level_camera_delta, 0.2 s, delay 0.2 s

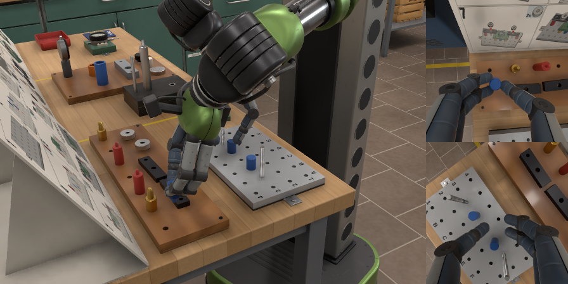R 11 395 741, -2 94 -33, -100 -1 4, 23, tips 0 -20 146, 12 19 147, -12 19 147. L -68 383 575, -35 93 -12, -34 0 94, 10, tips 0 13 145, 12 -15 146, -12 -12 146. Base. Camera 468, -2 48 88, 100 3 0

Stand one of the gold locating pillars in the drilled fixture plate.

R396489544496525502501t500501500i500500500m500500500 L562483586500488500490t500497499i500503499m500502499 B500500500
